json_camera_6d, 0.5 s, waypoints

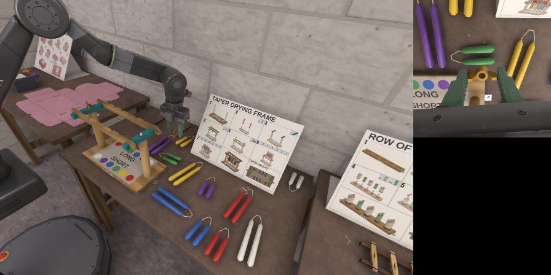R -132 -25 821, -7 79 61, 89 33 -32, 41. Base. Camera 649, 8 -79 -61
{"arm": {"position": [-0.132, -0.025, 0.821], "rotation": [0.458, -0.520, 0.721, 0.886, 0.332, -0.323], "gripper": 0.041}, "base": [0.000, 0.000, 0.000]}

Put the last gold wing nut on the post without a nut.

{"arm": {"position": [-0.156, -0.097, 0.718], "rotation": [0.434, -0.519, 0.736, 0.897, 0.320, -0.304], "gripper": 0.001}, "base": [0.000, 0.000, 0.000]}
